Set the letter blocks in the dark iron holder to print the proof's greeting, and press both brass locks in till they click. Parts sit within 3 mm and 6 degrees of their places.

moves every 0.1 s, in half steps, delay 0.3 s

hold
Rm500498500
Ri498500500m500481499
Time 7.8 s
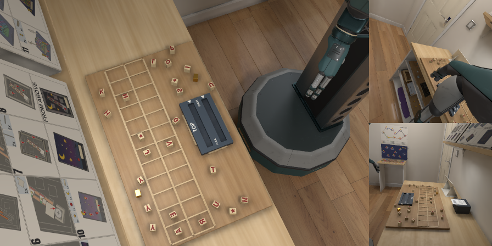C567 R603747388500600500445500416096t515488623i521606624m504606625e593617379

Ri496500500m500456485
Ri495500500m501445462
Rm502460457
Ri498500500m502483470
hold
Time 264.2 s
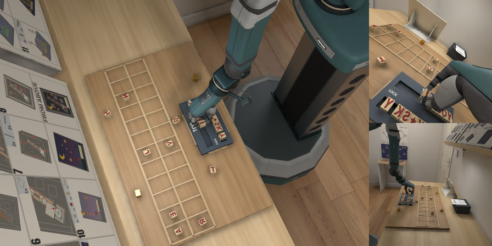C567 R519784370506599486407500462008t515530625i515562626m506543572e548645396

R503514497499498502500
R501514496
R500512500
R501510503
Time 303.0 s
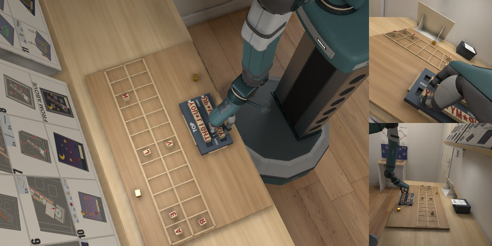C567 R535791364510597478407500462006t516532625i516561625m506544565e550653386

Rt500508498i501493498
Rt499500500i500499500m500499501
R498502499500500500500t500498500i500502500
Rt500496500i500504500
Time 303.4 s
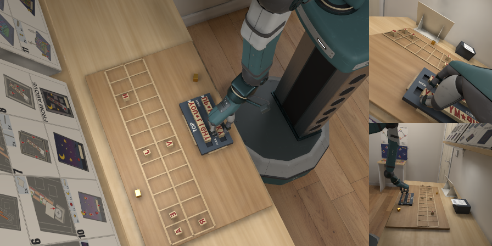C567 R534791365509597478408500462006t516532625i516561625m506545563e550653386

Rt500493500i500508500m500500502
Rt499493499i499506500m500500502
Rt499493499i499503500m500500506
Rm500500506
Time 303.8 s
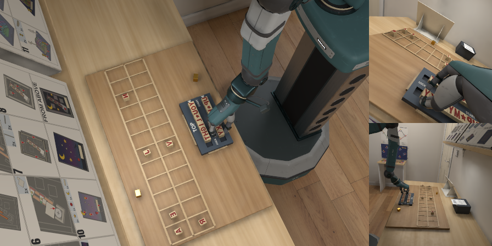C567 R534791364509597478407500462010t516529625i516565626m506543564e550653386

Rt499498500m500500506
Rt500502501m500500505
Rm500500502
Rt500504500i500496499m500501501
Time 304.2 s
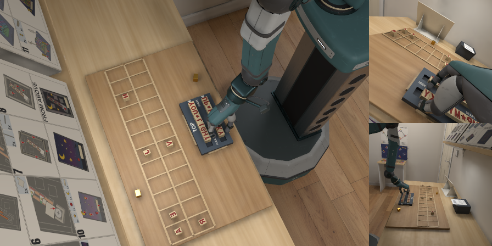C567 R534791364509597478408500462020t515522624i515569626m506543570e550653386

Rt500502500i500499500m500501501
R497492501t500502499
R496472507500502500500m500500501
R491466529502506501500i500501500
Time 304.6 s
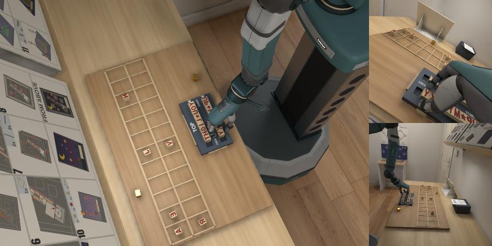C567 R534791365509597478408500462018t515523625i515568625m506543573e550653386

R481478561502514501500t500499500
R472488583502520501500
R470488591502524501500
R471488594504524501500
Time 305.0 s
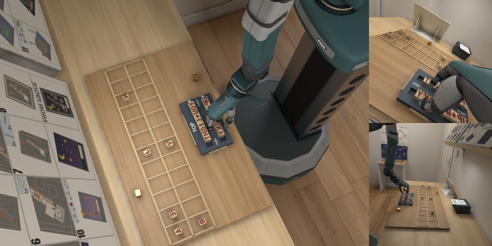C567 R533786369508597479406500465017t516525624i515569626m506544574e551648389

R469492595504524501500
R466498596504526501500
R468506597504526501500
R470510596504526499500
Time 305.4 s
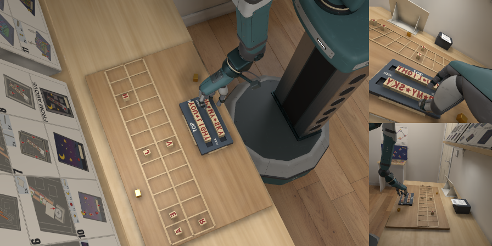C567 R527783388504598479402500482017t515524624i515569626m506544574e544645402

R471512594504526499500
R473514582504522501500
R481514561502516501500
R488512538502510501500
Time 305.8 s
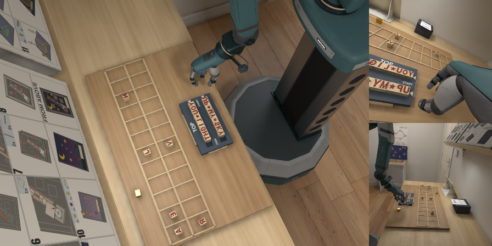C567 R520784407500598481400500501017t515524624i515569626m506544574e538646416

hold
hold
hold
R499500502
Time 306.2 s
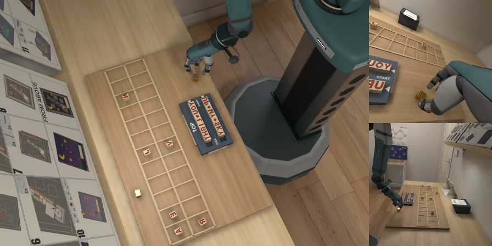C567 R516787418498598482401500511017t515524624i515569626m506544574e535649426

R498502499
R495504494500498500500
R496510492500496500500
R497518495
R498522499
R500520500500500500500
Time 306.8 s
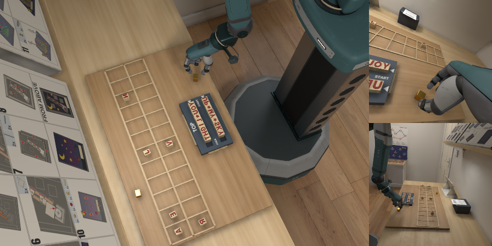C567 R516788418498598482401500511017t515524624i515569626m506544574e534649427

R502514501t500504500i500495500
hold
R500502500i500494500
Rt499503500i500494500
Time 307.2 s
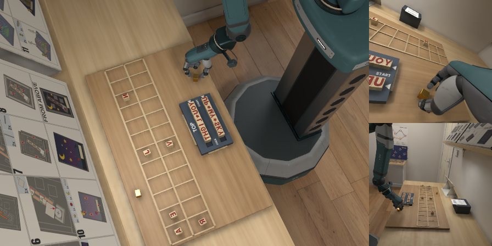C567 R515792417498598482400500510017t515524624i515569626m506544574e532654426

Rt499503500i500494500
Rt500503501i501494500
Rt500503501i501494500
Rt500505500i500498500
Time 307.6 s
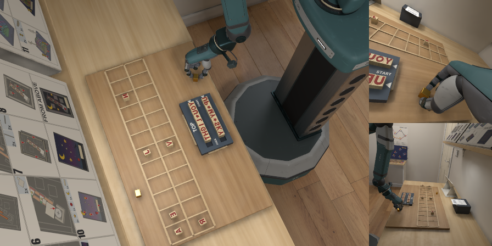C567 R516793417498598482400500510010t515528624i516563626m506544574e532655426

Rt500503499i500496499m500500499
Rm500500498
Ri501496498m500500497
hold
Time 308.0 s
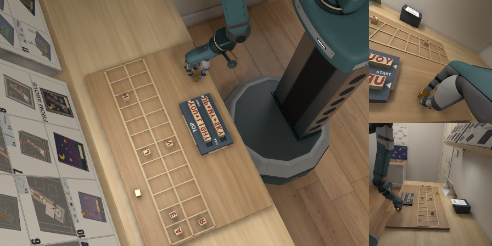C567 R516793417498598482400500510005t515531625i516559626m506544574e532654426

R500502500506492500500
R499502497515478498500
R499500497523466501500
R501500498530458503500
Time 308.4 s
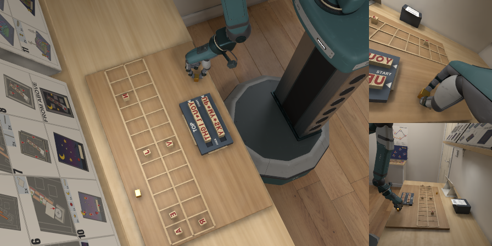C567 R516793417498598483400500509006t515530625i516558625m506544572e532655426

R501502496532452506500
R501502496533450508500
R501502496532452510500
R503504497531452514500
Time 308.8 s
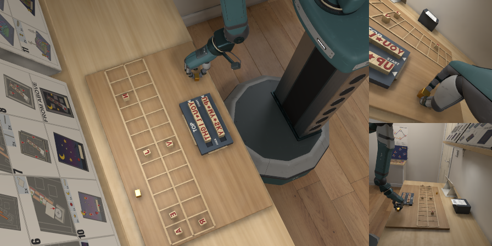C567 R516793418499600501402499482006t515530625i516558625m506544571e533653424

R505504497532454518500
R505506497531454522500
R505506497532456527500
R505506497531458528500
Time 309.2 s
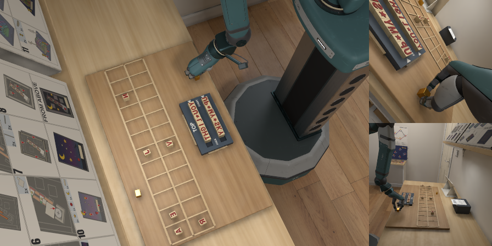C567 R515793418485596523414499449006t515530625i516557625m506544571e533654422

R505508497528464530500
R504508499524470530500
R504506501518480524500t500502500i500499500
Rt501500500i500499500
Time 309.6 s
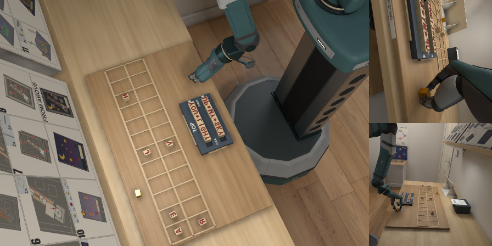C567 R515794418458583536435500424006t515530625i516557625m506544571e531661418

Rt500498500i500502500
R500500500t500495500i500504500
Rt500491500i499511500m500500501
Rt500495500m500500502
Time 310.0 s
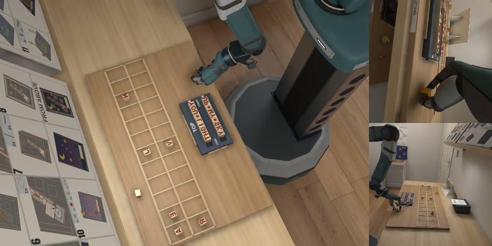C567 R516794418443573538444500417007t515530625i516558626m506544571e529670416

Rt500499500
Rm500500502
hold
hold
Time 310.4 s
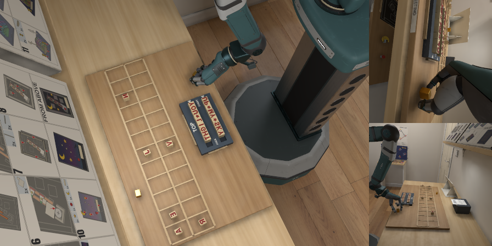C567 R516794418443573538444500417018t515523625i515568626m506544573e529670416

R498490499499502497500t500499500i500502500
R498476499494506492500
R496472501484516483500i500501500
R493478502474532469500
R492484504466544462500
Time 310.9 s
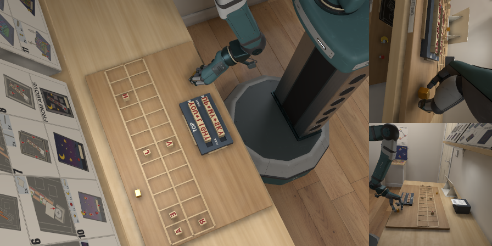C567 R515793418445574538443500418019t515524625i515570626m506544574e529669416

R492486504463550465500
R494486505461554471500
R496488505462556476500
R498490506462558482500
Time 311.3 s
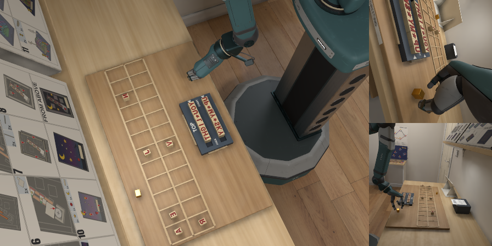C567 R515789418472591531424499435019t515523625i515571626m506544574e533655419

R500492506460558486500
R504494508459560491500
R508498507459560496500
R510500507458558500500
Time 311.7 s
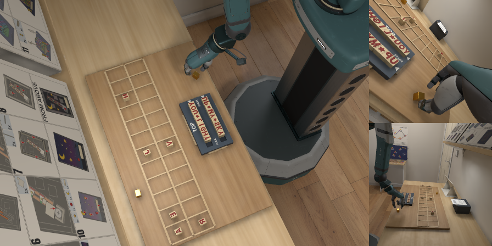C567 R516787418497600509404499472019t515523625i515571626m506544574e536647424

R512500508456556505500
R512502508457554512500
R515504507454552515500
R513506506457546518500
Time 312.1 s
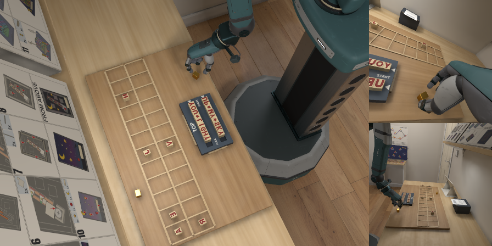C567 R517786418497598479401500515019t515523625i515571626m506544574e535648427

R511508505465534518500
R508508502477520514500
R504504501489510507500
hold
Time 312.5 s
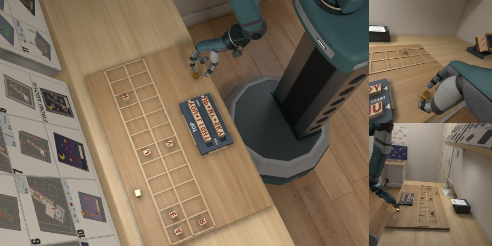C567 R519787419474585454413500549019t515523625i515571626m506544574e530659428

hold
hold
R489506503489510509500
R482514505478518516500
R486520504483514514500
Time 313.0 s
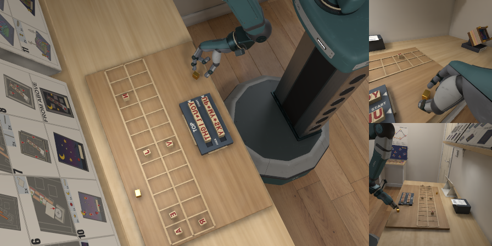C567 R520787419467580450416500555019t515523625i515571626m506544574e528666429

R495522503
R499522502
R500520500500500500500t501507500i500494500
R500512500
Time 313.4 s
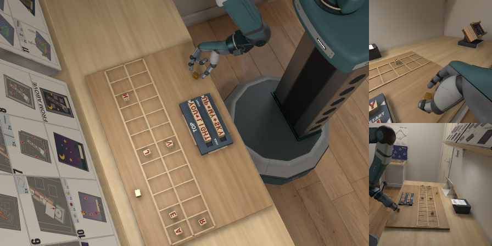C567 R517789419457571445421500562019t515523625i515571626m506544574e526674429

Rt500507500i500494500
Rt500505500i500494500
Rt499505500i500494500
Ri500498499
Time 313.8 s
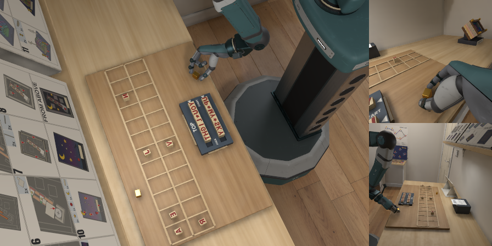C567 R516793419456571445421500562013t515528625i515567626m506544574e525679429

Rt500504499i500496499m500500499
Rm500500498
Ri501496499m500500497
hold
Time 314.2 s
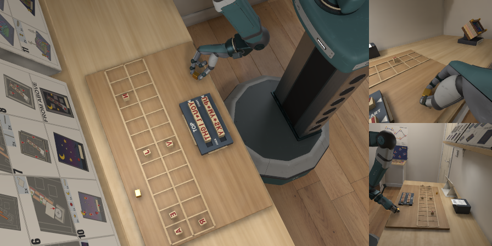C567 R516793419456571445422500562007t515531625i515563626m506544574e525679429

hold
R498500499508494494500
R498498499519488487500
R496496499524482482500
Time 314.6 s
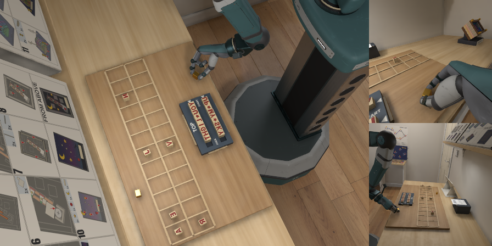C567 R517793419456571445422500562007t515531625i515563626m507544572e525679429

R496496499529476482500
R496496499531474482500
R496498499528472484500
R497498497529470486500
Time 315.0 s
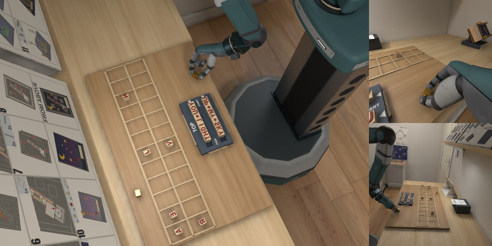C567 R516793419466580450417500555007t516531625i516563626m507544571e526672429

R497498497529468488500
R497498497528468492500
R497498497525468493500
R497500497523470494500
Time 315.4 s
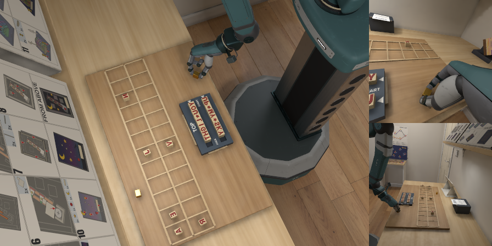C567 R516793420485592464407500537007t516531625i516563626m507544571e529661429

R499496497518476497500
R499476496509486499500
R504454487503494499500
R515452459498490499500
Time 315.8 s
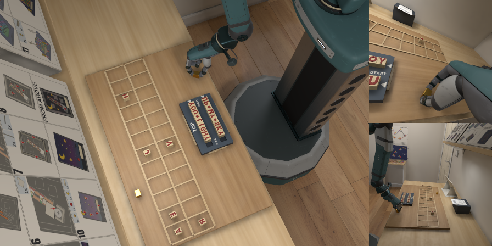C567 R516793420497598481401500514007t515531625i516563626m507544571e531656428

R523462425496484501500
R530474404494478500500
R534484397494476500500
R534488396494474500500
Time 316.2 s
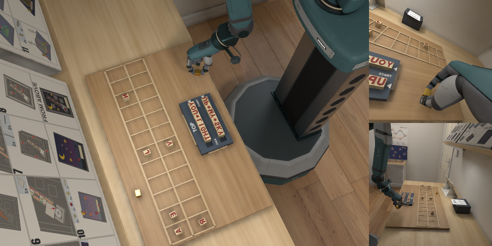C567 R518786416499599484400500505007t515531625i516563626m507544571e536647425

R534490396494476498500
R536496392492476498500
R534504391492476498500
R535510394494476498500
